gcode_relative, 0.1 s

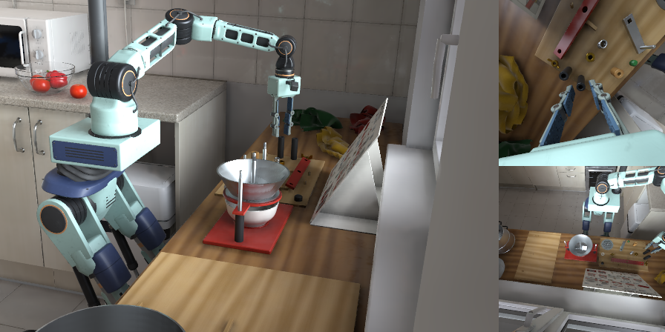R 437 408 111, 0 0 -100, -64 -77 0, 37. Base. Camera 794 -1444 663, -23 91 -34, 97 26 3

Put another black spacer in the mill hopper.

G91 G1 X0.1 Y0.3 Z-6.7
